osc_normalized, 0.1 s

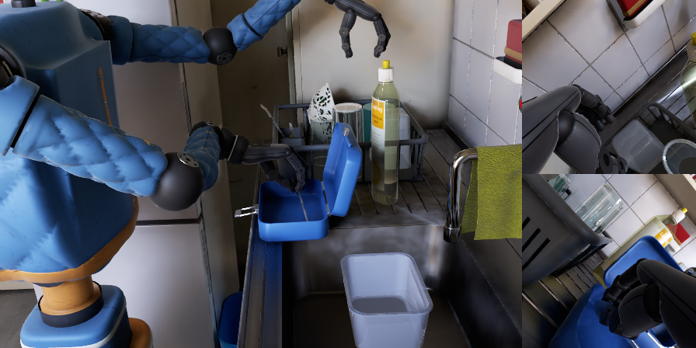R 480 167 45, 46 -9 -88, 88 15 44, 1, tips 17 42 122, 25 61 124, 6 60 124, -13 54 121. L 660 365 293, 0 0 -100, -99 14 0, 48, tips 17 -15 123, 26 -78 124, 6 -79 125, -15 -79 121. Camera 483 -934 526, -6 92 -38, 100 4 -7

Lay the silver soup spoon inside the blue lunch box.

[-0.002, -0.001, -0.033, -0.030, -0.002, -0.002, 1.00, 0.000, 0.000, 0.000, 0.000, 0.000, 0.000, 0.000, 0.000, 0.000, 0.000, 0.000, 0.000, 0.000, 0.000, 0.000, 0.000, 0.000, 0.000, 0.00, 0.000, 0.000, 0.000, 0.000, 0.000, 0.000, 0.000, 0.000, 0.000, 0.000, 0.000, 0.000]
